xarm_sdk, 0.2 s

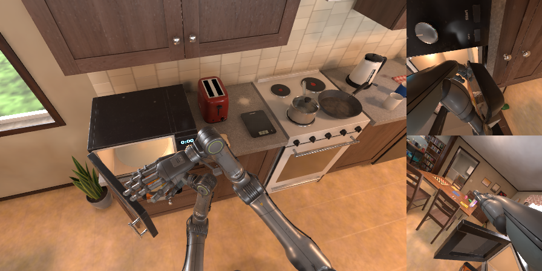R 473 259 1253, -10 43 -90, -24 87 44, 35, tips 66 124 88, 32 171 115, 5 182 121, -21 173 116, -47 145 104. L 650 264 994, 3 87 -49, -100 0 -6, 114, tips 18 25 141, 25 -130 144, 6 -125 149, -15 -123 145, -34 -122 123. Camera 118 207 1952, 62 -16 -77, -25 -97 0
right.set_servo_cartesian([472.5, 259.3, 1253.5, 153.8, 1.1, -165.3])
right.set_gripper_position(262)
right.move_thumb(66.2, 123.8, 88.5)
right.move_index(32.0, 171.1, 114.7)
right.move_middle(5.2, 182.4, 121.2)
right.move_ring(-20.7, 172.5, 115.8)
right.move_little(-46.6, 144.5, 103.9)
left.set_servo_cartesian([650.1, 264.4, 993.6, -172.7, 60.4, -83.5])
left.set_gripper_position(850)
left.move_thumb(18.0, 24.9, 141.0)
left.move_index(24.8, -129.7, 143.7)
left.move_middle(6.0, -125.0, 149.2)
left.move_ring(-14.7, -123.0, 144.9)
left.move_little(-33.8, -121.9, 123.0)

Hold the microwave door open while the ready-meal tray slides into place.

right.set_servo_cartesian([472.5, 259.3, 1221.6, 153.8, 1.1, -165.2])
right.set_gripper_position(261)
right.move_thumb(66.5, 123.8, 88.9)
right.move_index(32.1, 170.9, 114.3)
right.move_middle(5.3, 182.4, 121.2)
right.move_ring(-20.8, 171.9, 116.2)
right.move_little(-47.6, 147.0, 99.6)
left.set_servo_cartesian([649.7, 264.0, 963.5, -172.6, 60.5, -83.5])
left.move_thumb(13.7, 13.6, 144.1)
left.move_index(24.6, -117.1, 147.7)
left.move_middle(5.0, -114.3, 149.9)
left.move_little(-33.8, -121.9, 123.1)
